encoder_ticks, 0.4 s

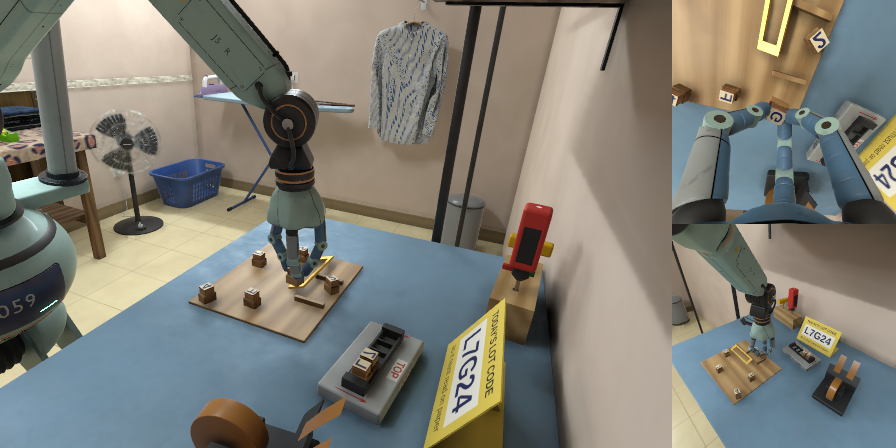R joints -21 34 96 -2 40 35, 487 201 97, 4 5 -100, 97 -22 3, 13, tips 0 -26 147, 7 5 147, -8 6 148. Torso joints 272. Base. Camera 769 -322 442, -35 85 -40, 91 41 5
1810,2431,3135,2028,2507,2446,13,0,-26,147,7,5,147,-8,6,148,272,0,0,2048

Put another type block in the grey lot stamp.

1830,2469,3054,2013,2560,2016,0,0,-14,143,3,-2,144,-4,-3,144,272,0,0,2048
